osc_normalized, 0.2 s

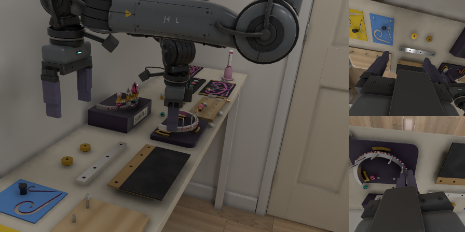R 284 8 866, 0 0 -100, -26 97 0, 8. L 426 269 991, 0 0 -100, 0 -100 0, 94. Base. Camera 29 817 1247, 27 -88 -38, -94 -33 8

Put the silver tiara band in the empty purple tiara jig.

[-0.003, 0.002, -0.026, 0.001, -0.001, -0.015, 1.00, 0.000, 0.000, 0.000, 0.000, 0.000, 0.000, -1.00, 0.000, 0.000, 0.000]
